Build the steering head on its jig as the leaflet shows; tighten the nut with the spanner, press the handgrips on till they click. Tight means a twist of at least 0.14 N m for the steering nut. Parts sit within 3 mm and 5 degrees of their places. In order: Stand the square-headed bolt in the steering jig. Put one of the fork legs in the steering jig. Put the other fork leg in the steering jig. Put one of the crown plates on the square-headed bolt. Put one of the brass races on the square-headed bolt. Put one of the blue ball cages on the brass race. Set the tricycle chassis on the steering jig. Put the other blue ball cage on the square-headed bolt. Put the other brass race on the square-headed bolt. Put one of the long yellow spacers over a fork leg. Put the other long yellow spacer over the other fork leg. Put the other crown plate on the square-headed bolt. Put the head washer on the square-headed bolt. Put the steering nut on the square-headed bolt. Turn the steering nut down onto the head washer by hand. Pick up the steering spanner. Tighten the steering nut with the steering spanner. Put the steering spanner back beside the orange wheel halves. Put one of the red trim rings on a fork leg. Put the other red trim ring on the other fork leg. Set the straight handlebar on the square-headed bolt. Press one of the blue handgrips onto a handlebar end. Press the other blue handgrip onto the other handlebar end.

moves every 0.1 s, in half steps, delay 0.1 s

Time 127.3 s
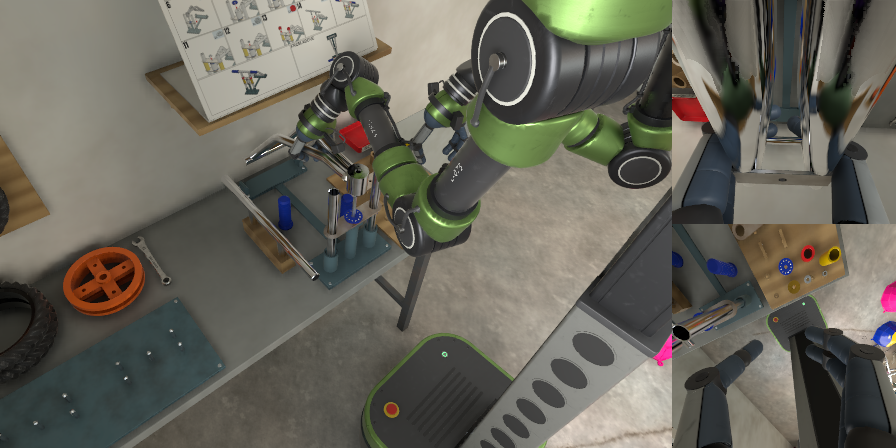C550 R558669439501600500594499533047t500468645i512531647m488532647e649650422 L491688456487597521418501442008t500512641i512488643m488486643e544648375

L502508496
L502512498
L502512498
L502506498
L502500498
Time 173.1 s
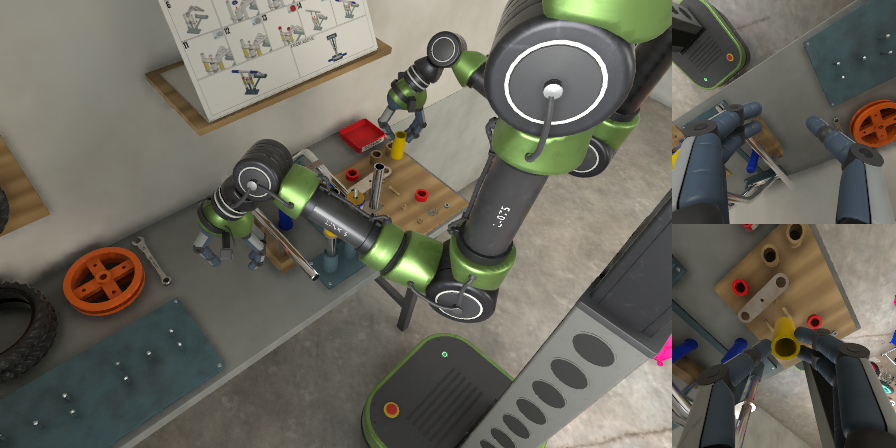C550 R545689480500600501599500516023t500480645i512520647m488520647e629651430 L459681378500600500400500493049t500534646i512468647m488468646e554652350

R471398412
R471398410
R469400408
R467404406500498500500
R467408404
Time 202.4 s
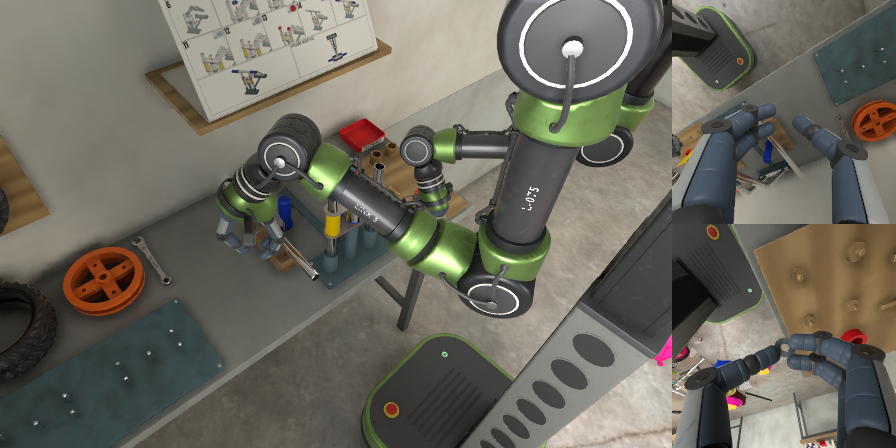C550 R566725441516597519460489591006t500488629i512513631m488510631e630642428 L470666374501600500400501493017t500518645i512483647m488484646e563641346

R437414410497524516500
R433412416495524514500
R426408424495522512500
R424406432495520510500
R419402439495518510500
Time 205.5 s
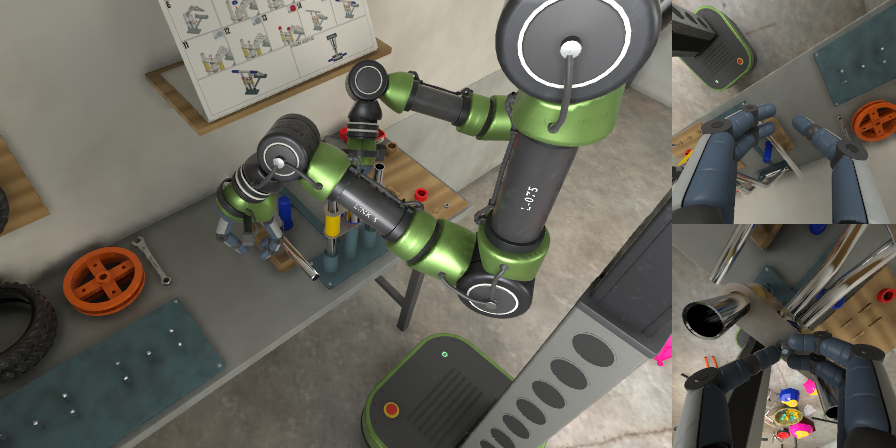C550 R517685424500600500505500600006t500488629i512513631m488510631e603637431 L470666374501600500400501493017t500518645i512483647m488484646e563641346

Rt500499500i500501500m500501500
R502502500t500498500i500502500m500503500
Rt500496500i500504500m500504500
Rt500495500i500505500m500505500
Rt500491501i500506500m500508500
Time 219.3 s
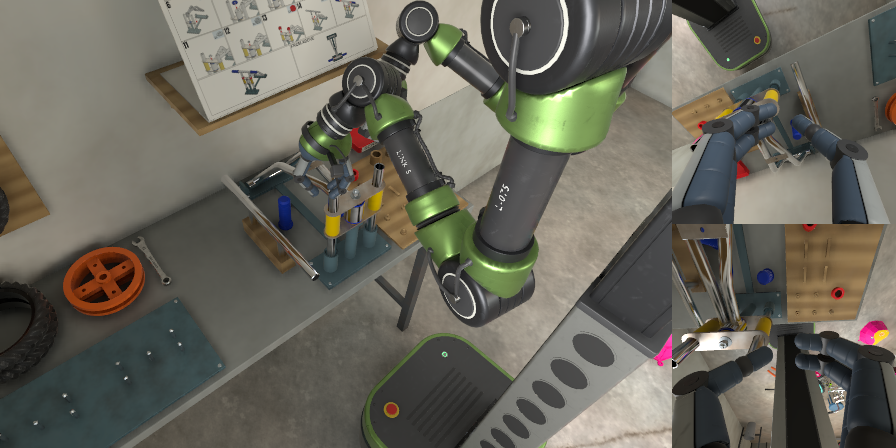C550 R533667451506600493577500564021t500480629i512519631m488518631e616640434 L501664410499600500402499481017t500518645i512484647m488484646e558642342

R567494592510546503500 L581540581500484498500
R565492590510546503500 L567558560500484498500
R559490586510546505500 L544562535500488498500
R554486579510544505500 L523554515
R542486565508538502500 L510534503
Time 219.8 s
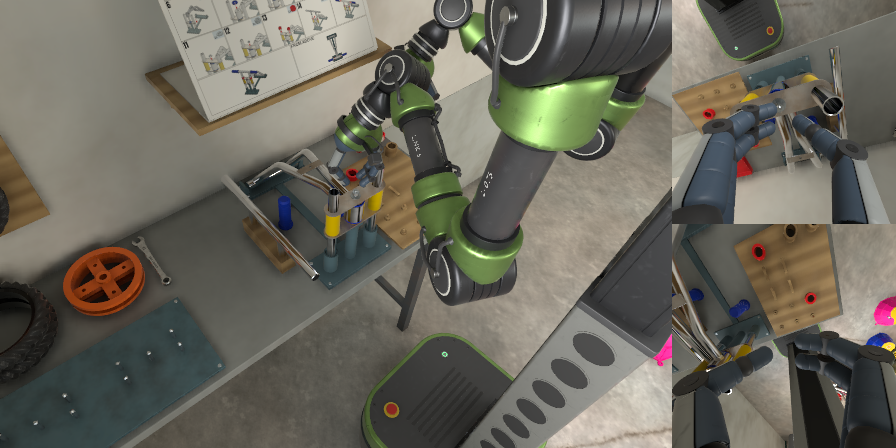C550 R546666470502600497593499536021t500480629i512519631m488518631e626642431 L515674424500600499404499472017t500518645i512484647m488484646e553642349

R531488550506530502500
R520492529
R511496515504510500500
R504498504502504500500
hold
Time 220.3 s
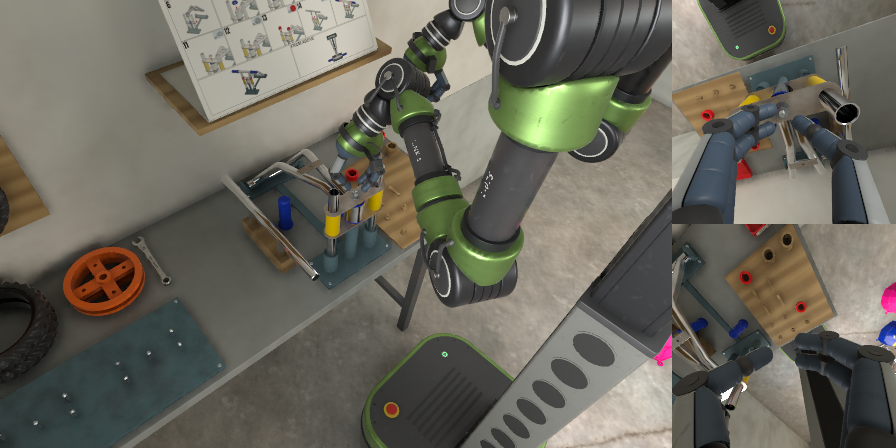C550 R551664478500600500598500520021t500480629i512519631m488518631e629642430 L516677424500600500404500471017t500518645i512484647m488484646e554642349

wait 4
R500498498
hold
hold
Rt500498503i500502502m500503503
Rt500486512i500513511m500514511
Rt500466518i500533517m500534517
Rt500454513i500543513m500543513
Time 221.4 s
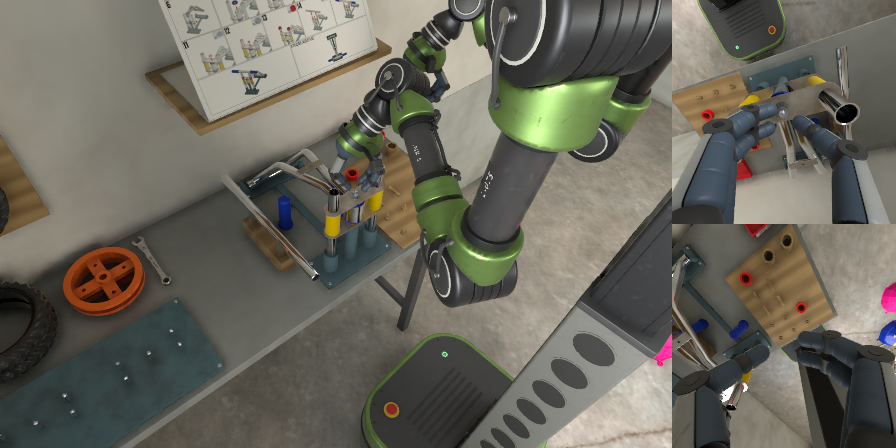C550 R550664478500600500598500520037t500472637i512526638m488526638e628642430 L516677424500600500404500471017t500518645i512484647m488484646e554642349

Rt500460504i500537505m500537505
Rt500477499
Rt500489498i500513498m500513498
hold
hold
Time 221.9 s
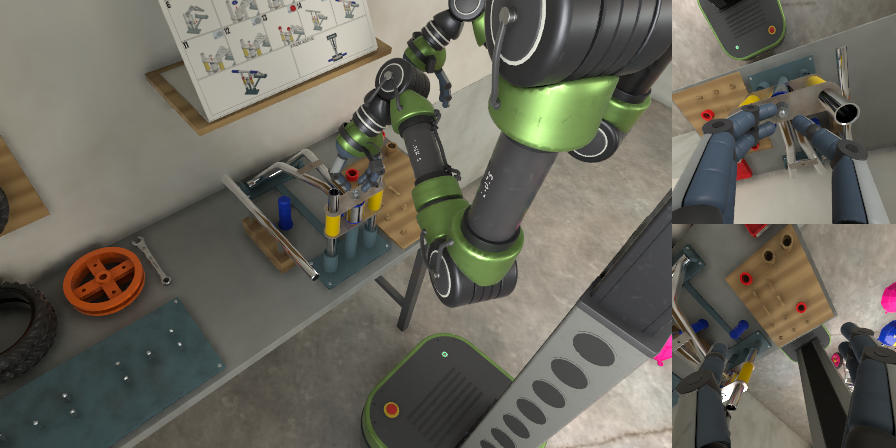C550 R550664478500600500598500520126t500426646i512571647m488571647e628642430 L516677424500600500404500471017t500518645i512484647m488484646e554642349

Rt500509500i500491500m500491500 L502508498t500498500i500502500m500501500
Rt500512500i500488500m500488500 L502518498502498502500t500495498i500505498m500503499
Rt500511500i500489500m500489500 L502526498t500498500i500502500m500501500
Rt500511499i500490499m500490499 L500526498t500497500i500504500m500503500
Rt500511500i500489500m500489500 L500520498t500498501i500503501m500503501
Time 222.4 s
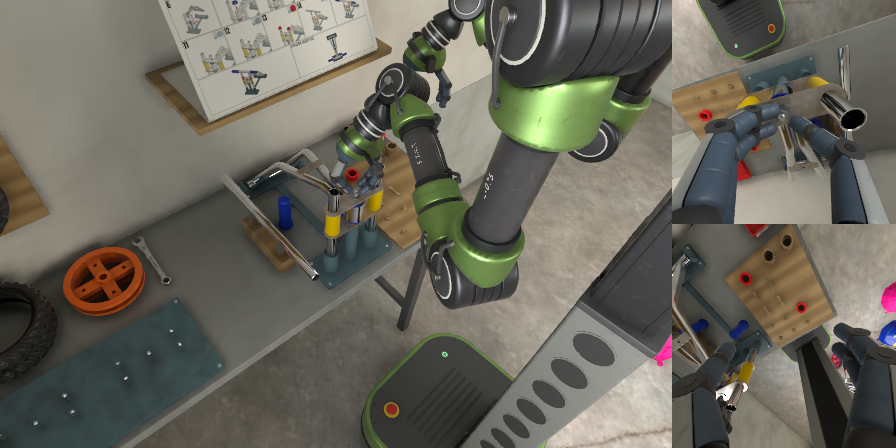C550 R550664478500600500598500520107t500437646i512561647m488561647e628642430 L516680424500600500405500470012t500515645i512487646m488485646e554642348

Rt500511500i500489500m500489500 L500514500t500497500i500504500m500504500
Rt500512500i500488500m500488500 Lt500496500i500505500m500504500
Rt500511500i500489500m500488500 Lt500496500i500505500m500505500
Rt500511500i500489500m500488500 L502502498t500499500i500501500m500501500
Rt500512500i500488500m500488500 L502502498500508500500t500496498i500503499m500502499
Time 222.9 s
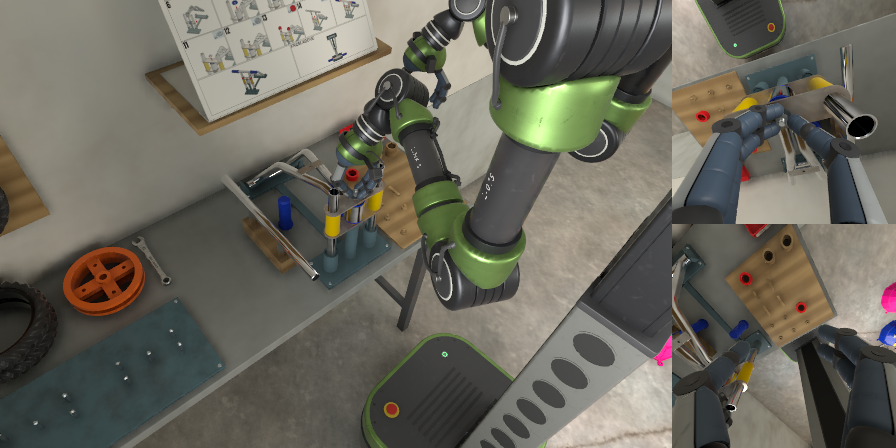C550 R551664478500600500598500520072t500454646i512544647m488543647e628642430 L516682424499600500405500470005t500512646i512491647m488490647e554642347

Rt500507500i500494500m500499500 L500502500500548500500t500492496i500505497m500504497
Rm500497500 L500502500500592500500t500491495i500506497m500505497
Rt500503500i500497500m500497500 L502502500500626500500t500491496i500507497m500505498
Rm500497500 L502500500502640500500
Rt500507499i500494499m500495499 L504500500502646500500
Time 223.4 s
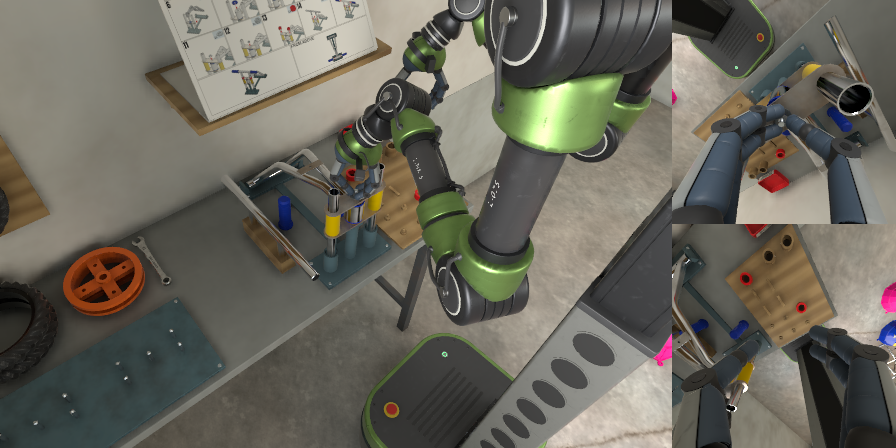C550 R550664478500600500598500520054t500464646i512535647m488535647e628642430 L516682425501600499402501519001t500510644i512492646m488492645e556642341

Rt500501500i500499500m500499500 L502500502504640502500t500494498i500505499m500502500
Rt500505499i500496499m500496499 L502500502504600502500t500498499i500501500m500501500
Rt500499500i500500501m500499500 L500500500504546502500t500501500i500499500m500499500
Ri500500501 L500500498502474502500t500502500i500498500m500498500
Ri500501500 L500500498502416500500t500502500i500497500m500496500
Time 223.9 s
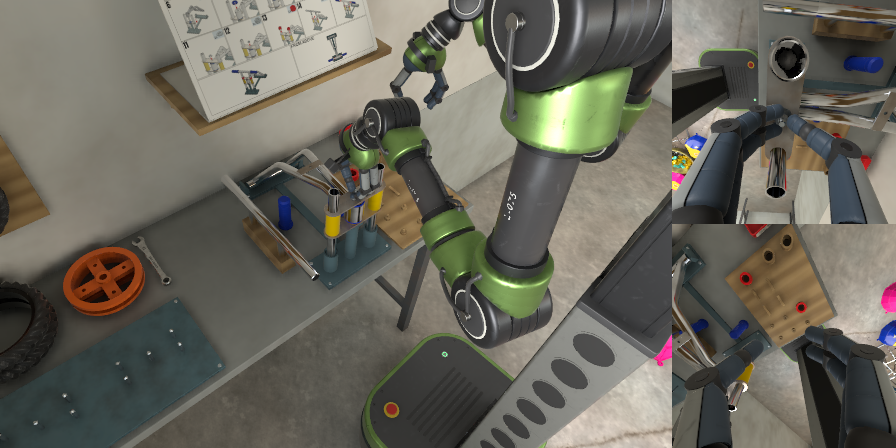C550 R551664478500600500598500520046t500468645i512531647m488532646e628642430 L516682425500600500437501577004t500512645i512491646m488491645e560640333

L500500498502378500500m500497500
L498500498502362502500t500502500i500497501m500497501
L500500496500356504500t500497499i500500501m500501500
L500498498500362504500t500493498i500503500m500504500
L500498498500400504500t500491497i500505499m500507499
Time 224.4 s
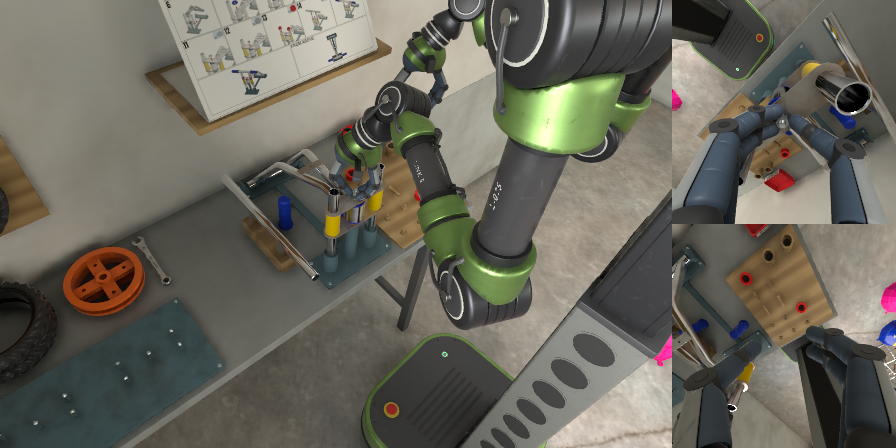C550 R550664478500600500598500520048t500467645i512532646m488532646e628642430 L516682424501600501400501504007t500514644i512491645m488488645e556641340

L500500498500444502500m500507498
L500500498i500505498m500506498
L502500498498500500500t500494498i500505498
L502500500498544500500
L502500500498590500500
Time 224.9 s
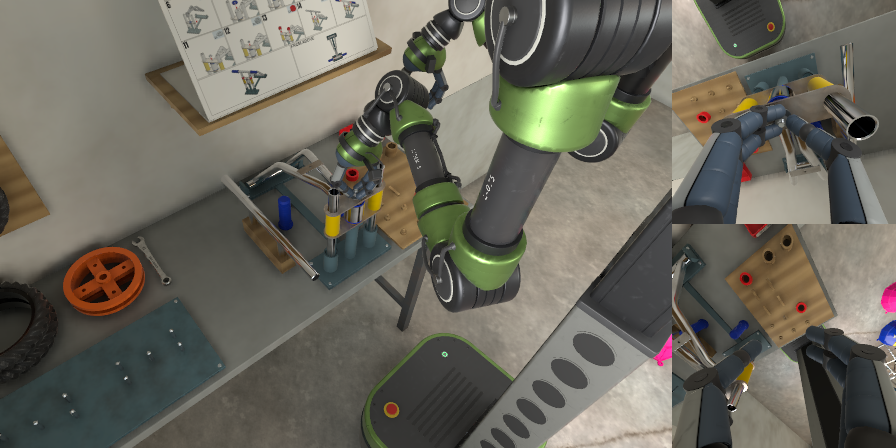C550 R550664478500600500598500520048t500467645i512532646m488532646e628642430 L516682424499600501404500473001t500511644i512493645m488492645e554642346

L502500502500624500500
L502500500502640500500
L502500500502646500500
L502498502504640502500t500495498i500504499m500502499
L502498502504598502500t500498500i500501500m500501500
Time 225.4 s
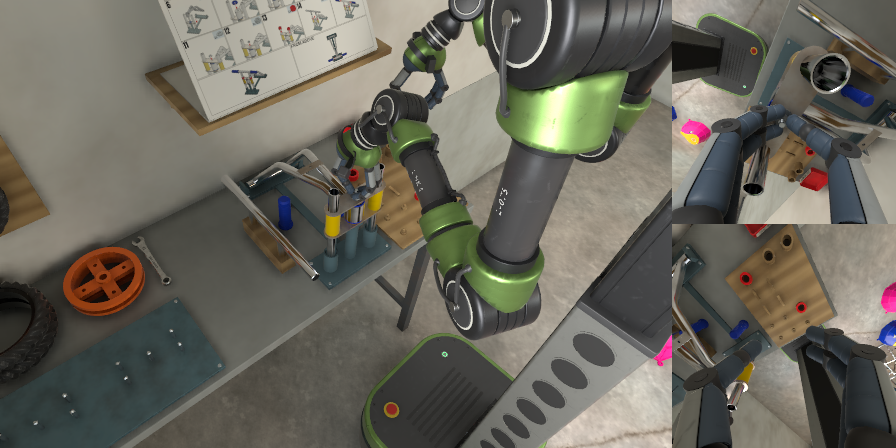C550 R550664478500600500598500520048t500467645i512532646m488532646e628642430 L516682425501600499418502557001t500511644i512493645m488493645e558641336

L500498502504544502500t500501500i500499500m500499500
L500500498502474500500t500502500i500498500m500498500
L500500496502416500500t500503500i500497500m500497500
L500500496500378500500
L498498498500360502500i500497501m500497501
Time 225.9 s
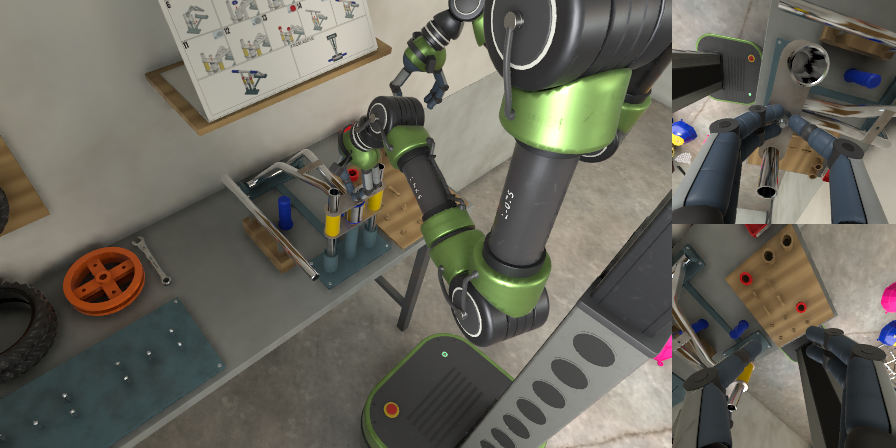C550 R550664478500600500598500520048t500467645i512532646m488532646e628642430 L516682425501600500420501559006t500514645i512491645m488490645e559640334

L498498498500356504500t500496499i500501500m500501500
L500498498500362504500t500492497i500504499m500504499
L500498498500400504500t500491497i500505499m500506499
Lm500506498
Li500504499
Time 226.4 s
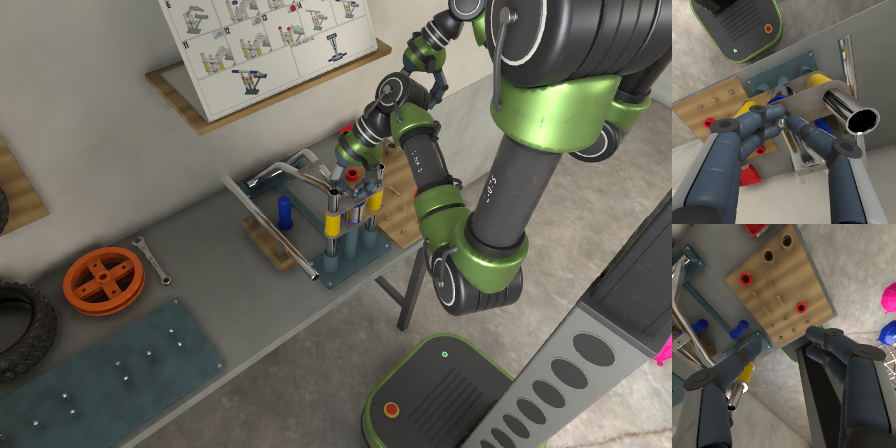C550 R550664478500600500598500520048t500467645i512532646m488532646e628642430 L516682424500600501403500476002t500511644i512492645m488491645e554642345

L502500498500492500500i500505498m500505498
Lt500498499i500503499m500503499
hold
hold
L500500500500546500500
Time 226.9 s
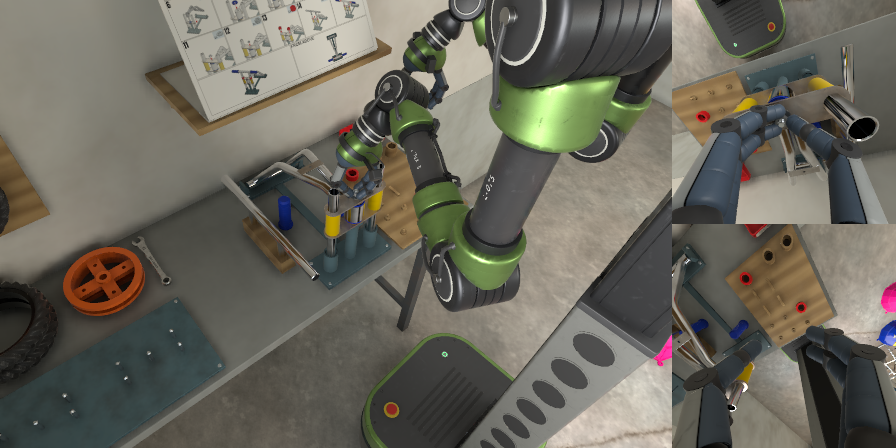C550 R551664478500600500598500520048t500467645i512532646m488532646e629642430 L516682424500600501405500470002t500511644i512493645m488491645e554642347

L500500500500592500500
L502500500500628500500
L502500500500642500500t500495499
L502500500502648502500t500494498i500504498
L502498502504640502500t500495498i500503499
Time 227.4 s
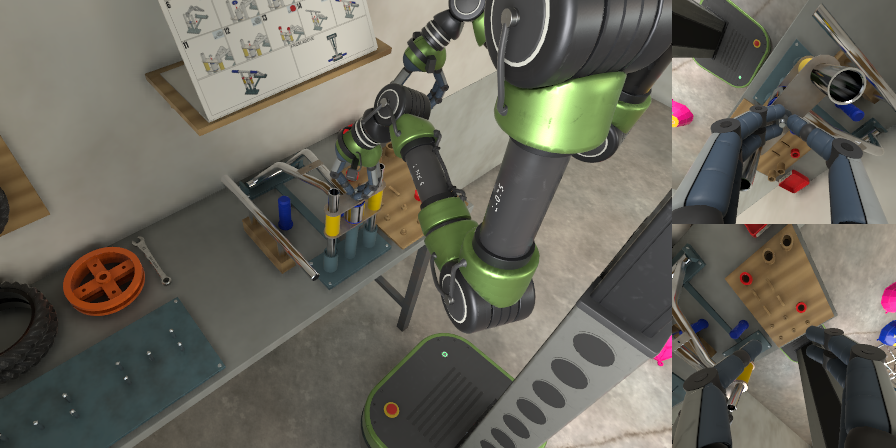C550 R550664478500600500598500520048t500467645i512532646m488532646e628642430 L516682425501600499408502538002t500512644i512493645m488492645e557641338

L502498502504598502500t500499499i500501500m500501500
L500498502504544502500t500501500i500499500m500499500
L500498498502474502500t500503500i500498500m500498500
L500500496502416500500i500498500m500498500
L500500496502378500500m500498500
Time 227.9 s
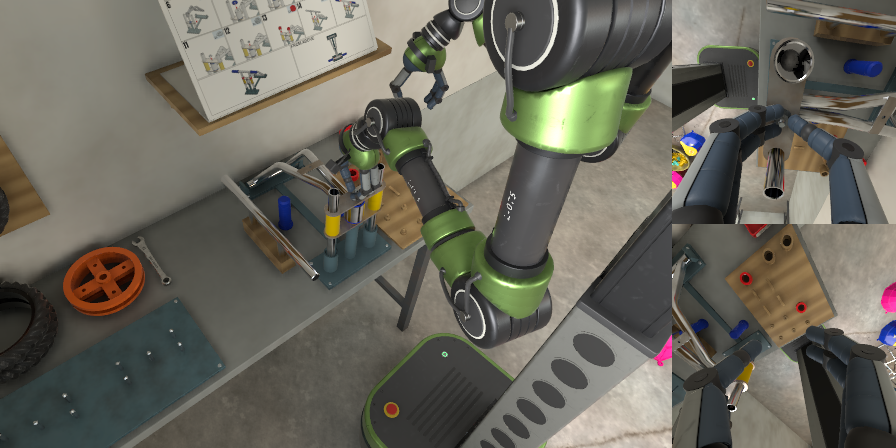C550 R550664478500600500598500520048t500467645i512532646m488532646e628642430 L516682425501600500430501571005t500513644i512491645m488491645e560640333

L498498498502360502500t500498502i500497502m500497502
L498498498500356502500i500496502m500497502
L500498498500362504500t500501500i500498501m500499501
L500500498498400504500t500498498i500502499m500505498
L500500498498444502500t500494496i500505498m500507497
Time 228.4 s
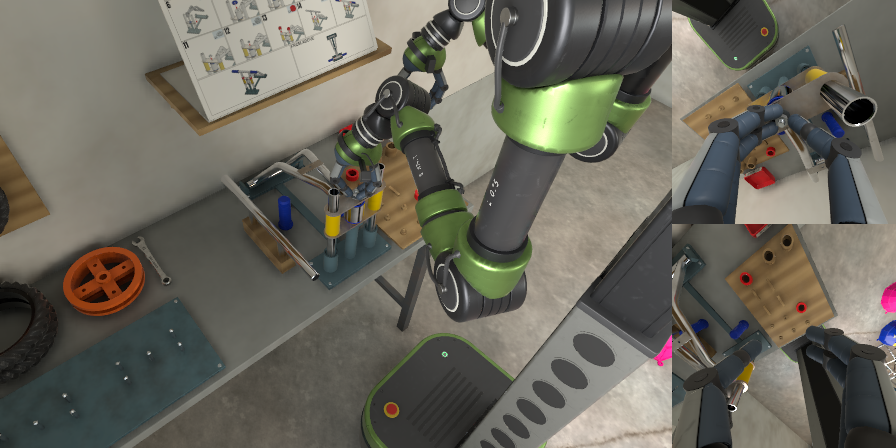C550 R550664478500600500598500520048t500467645i512532646m488532646e628642430 L516682424500600501401500486008t500514645i512490645m488487647e555642343

Lt500494497
L502498498500500500500t500494498i500505499m500506498
L502498498500544500500t500498500i500502500m500504499
L502500500500590500500
L502500500500624500500t500497499i500503499
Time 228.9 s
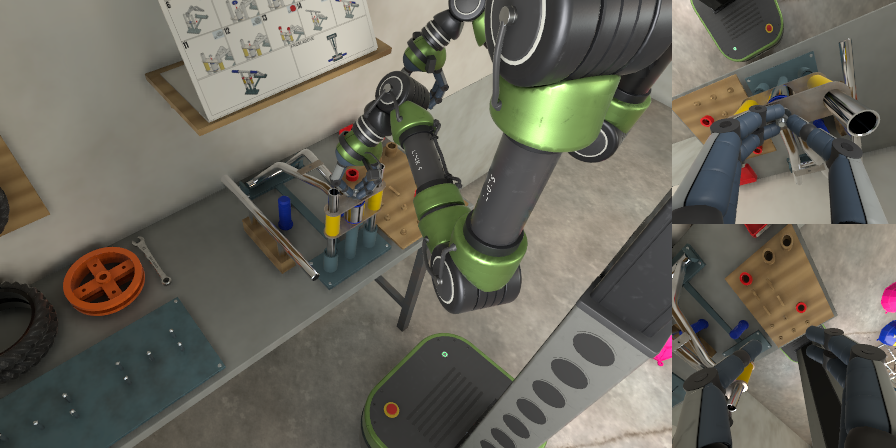C550 R550664478500600500598500520048t500467645i512532646m488532646e629642430 L516682425500600501401500483004t500512644i512492645m488490646e554642346

L502500500500640500500t500496498
L502500500502646500500t500495498i500504499m500503499
L502498502504640502500t500496498i500503499
L500498502504598502500t500499500i500501500m500501500
L500498500504544502500t500501500i500499500m500499500
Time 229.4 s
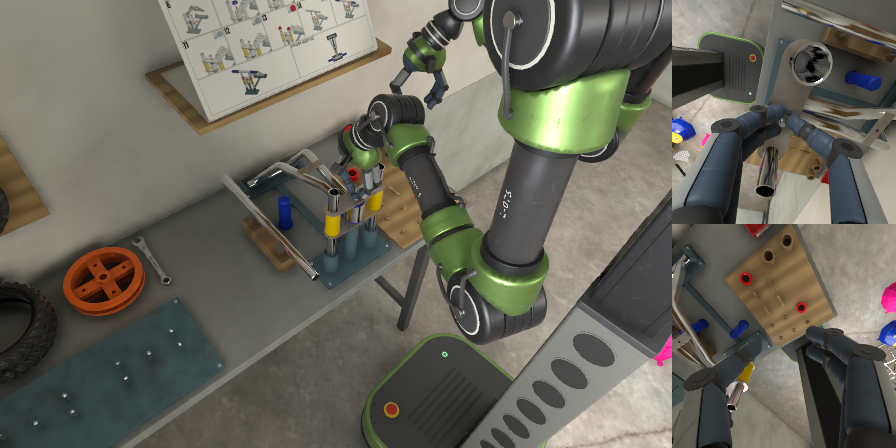C550 R550664478500600500598500520048t500467645i512532646m488532646e628642430 L516682425501600499429502570003t500512644i512492645m488490646e559640334

L500500498502474502500t500502500i500497500m500497500
L500500498502416500500t500502500i500497500
L500500498502378500500t500502500
L498498498502360502500t500498501i500500502m500503501
L498498496500356502500
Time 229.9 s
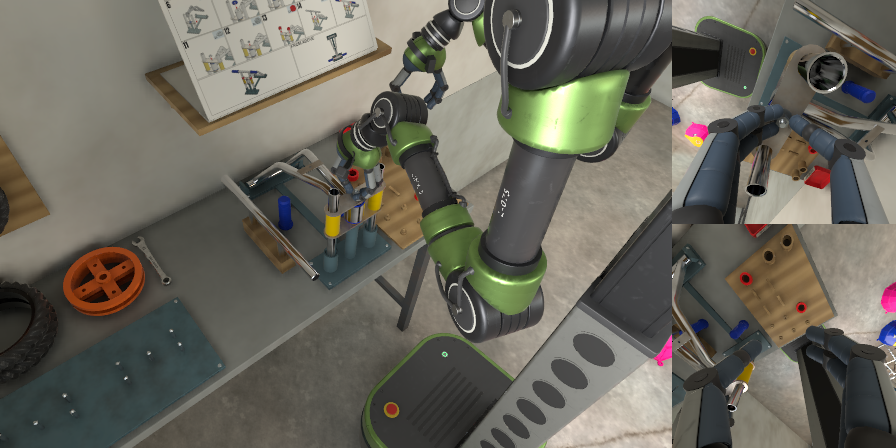C550 R550664478500600500598500520048t500467645i512532646m488532646e628642430 L516682425501600500410501543008t500515644i512491644m488488646e558641335

L500498498500362504500i500501502
L500498498498400504500t500501500i500502501m500500499
L500500500498442502500t500499500i500498501m500503499
L500500498t500496499i500500499m500505498
Lt500492497i500503499m500508497
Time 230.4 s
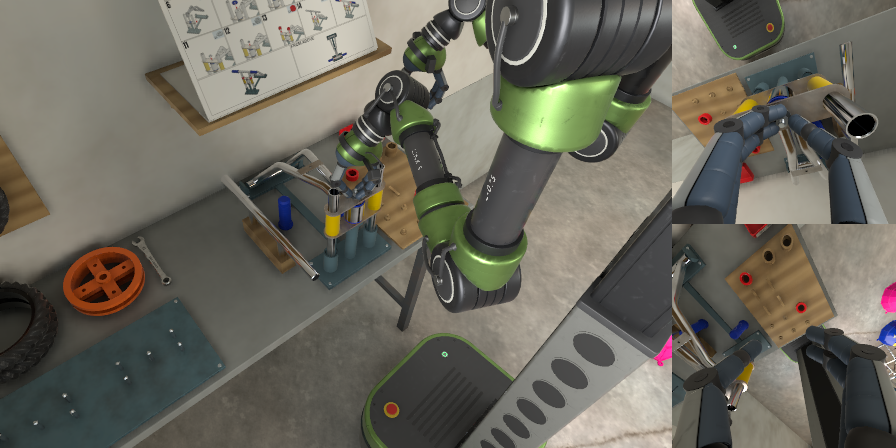C550 R550664478500600500598500520048t500467645i512532646m488532646e628642430 L516682424500600501404500472005t500513645i512494646m488488647e554642346

L500500498500498500500t500491496i500505498m500509497
hold
Lm500510496
L502500498500508500500
L502500500500546500500
L502500500500590500500
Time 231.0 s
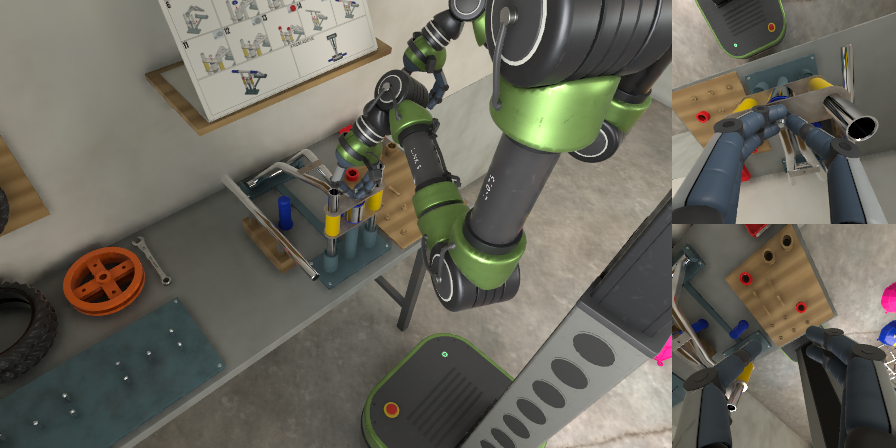C550 R551664478500600500598500520048t500467645i512532646m488532646e628642430 L516682424500600501404500471002t500511644i512494645m488489647e554642347

L502500500500624500500
L502500500500640502500
L502500500502646502500
L502498502504640502500t500494498i500503499m500507498
L500498502504598502500t500498499i500501499m500502499
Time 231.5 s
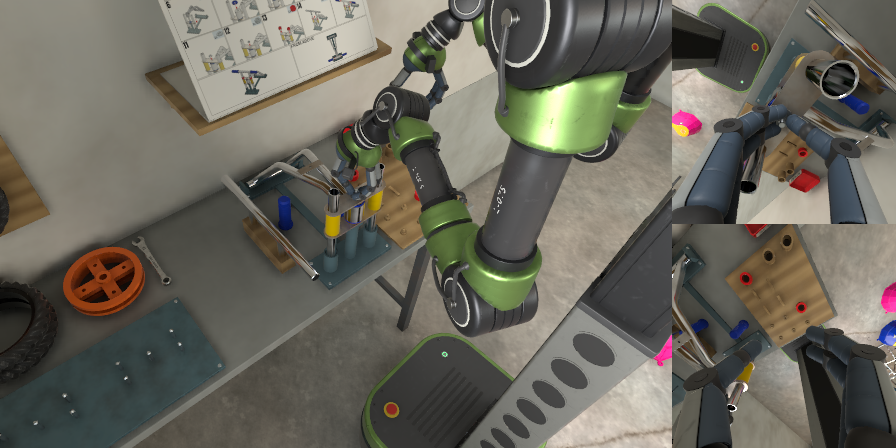C550 R550664478500600500598500520048t500467645i512532646m488532646e628642430 L516682425501600499412502548002t500511645i512495645m488490647e558641336

L500498502504544502500t500501500i500499500m500499500
L500500500502474502500t500502500i500498500m500497500
L500500498500416500500t500503500i500497500m500496500
L500500496500378500500t500503500i500496500
L500498496502360502500t500497501i500500502m500505500
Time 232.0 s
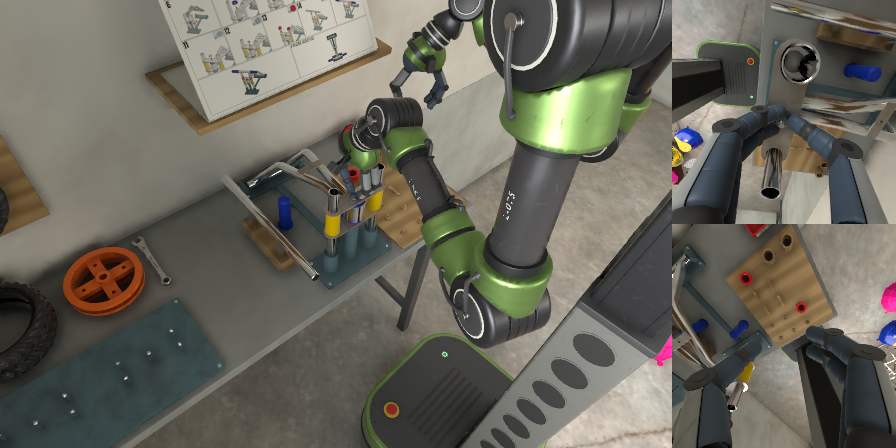C550 R550664478500600500598500520048t500467645i512532646m488532646e628642430 L516682425501600500425501566006t500514645i512493645m488488647e559640334

L500498496500354504500t500497501m500505500
L500498498500360504500t500496501m500505500
L500500498500398504500t500501500i500502501m500500499
Lt500496498i500499500m500505498
Lt500492496i500502499m500507497
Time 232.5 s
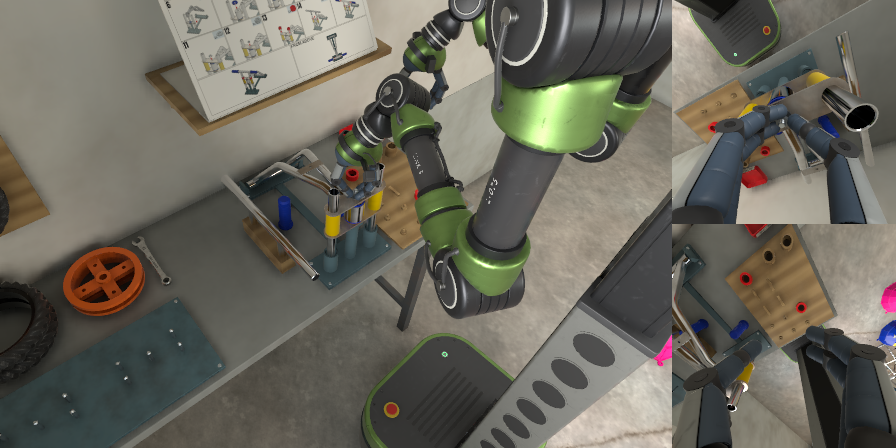C550 R550664478500600500598500520048t500467645i512532646m488532646e628642430 L516682424500600501402500481003t500512646i512495646m488489648e554642345

L500500498498500500500t500490495i500503498m500510496
L500500500500542500500t500491496
L500500502500588500500t500492497
L502500502500624500500i500504498
L502500500500640500500
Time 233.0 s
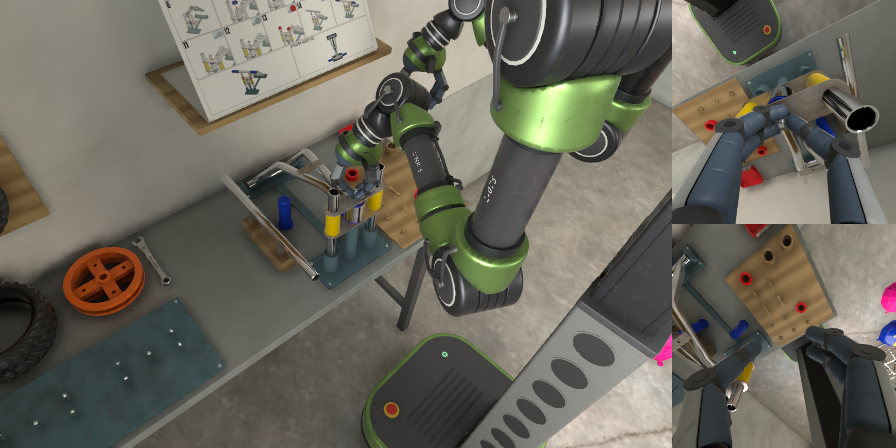C550 R550664478500600500598500520048t500467645i512532646m488532646e628642430 L516682424500600500400500491001t500511645i512495645m488489647e555642344

L502500500502646500500
L502498502502638502500t500494498i500503499m500506498
L502498502504598502500t500498499i500501500m500502499
L502498502504544502500t500501500i500499500m500499500
L500498498502474502500t500502500i500498500m500498500
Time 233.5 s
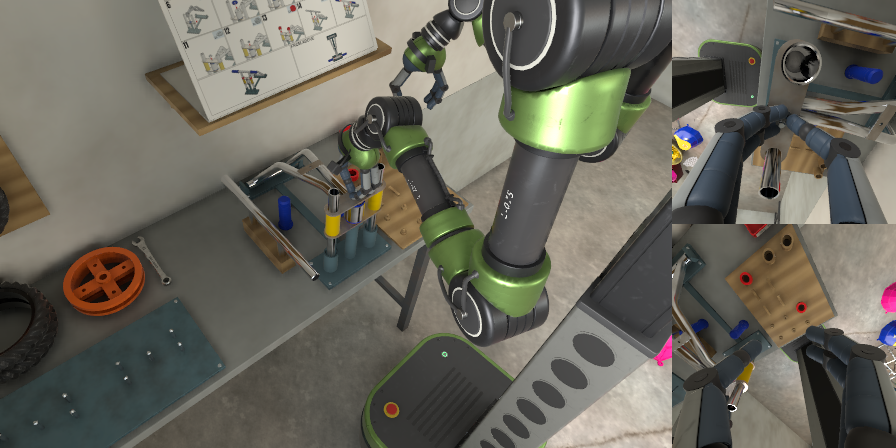C550 R550664478500600500598500520048t500467645i512532646m488532646e628642430 L516682425501600499433501575002t500511645i512495645m488489647e560640334

L500500496502416500500t500503500i500496500m500497500
L500500496500378500500t500503500i500496500m500496500
L500498498502360502500t500501500i500501502m500505500
L500498498500356504500i500501502m500505500
L500498498500362504500t500501501m500506500
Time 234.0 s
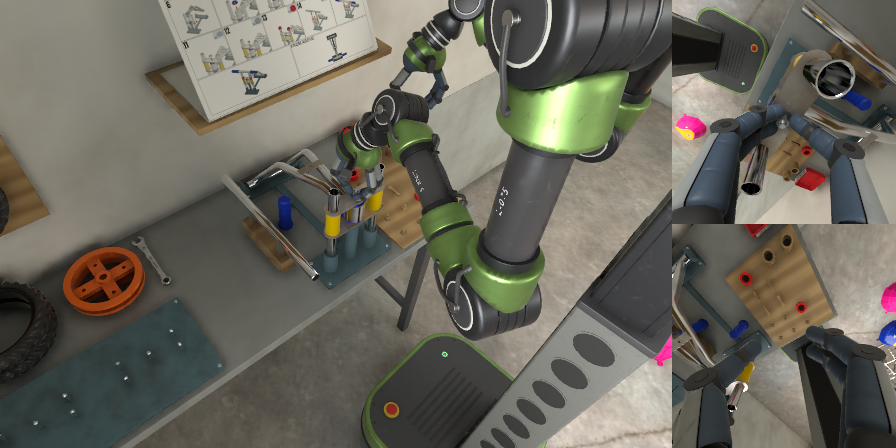C550 R550664478500600500598500520048t500467645i512532646m488532646e628642430 L516682424502600500406501534008t500515645i512493645m488487647e557641337

L498500498500400504500t500499500i500498501m500502499
L498500498498442502500t500496498i500500499m500505497
Lt500492496i500502498m500507496
Lt500492496i500504498m500509496
Lt500493498
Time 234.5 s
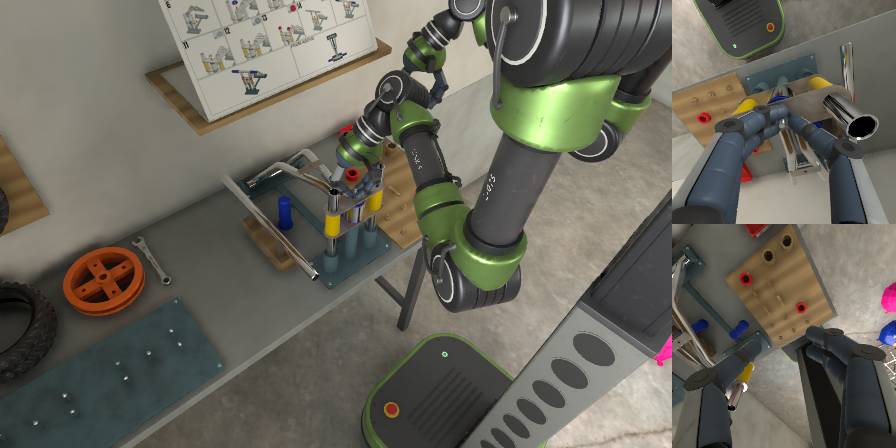C550 R550664478500600500598500520048t500467645i512532646m488532646e628642430 L516682424499600501404500471003t500512644i512495645m488489647e554642347

Lt500494498
L500498498500510500500
L500500500500550500500
L502500502500594500500
L502500500500628500500
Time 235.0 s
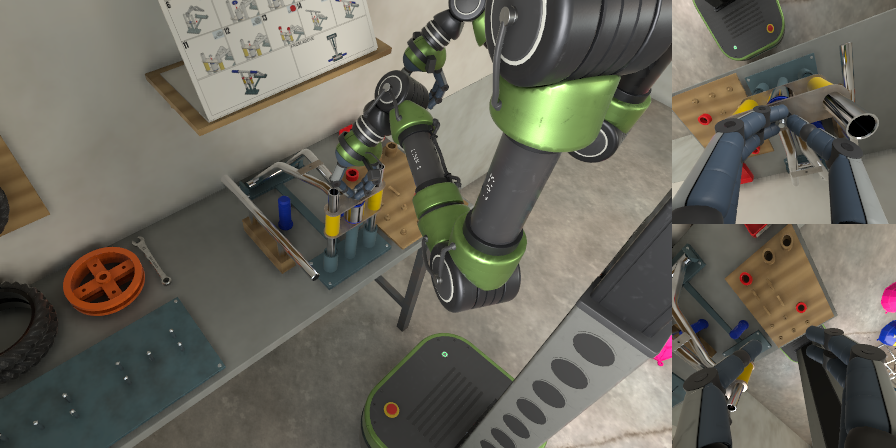C550 R551664478500600500598500520048t500467645i512532646m488532646e628642430 L516682424500600500403500478002t500511644i512496645m488489647e554642346

L502498500502642500500
L502498500502646500500
L502498502504636502500t500496498i500502499m500505498
L500498504504592502500t500498500i500501500m500501500
L500498502504536502500t500501500i500499500m500499500
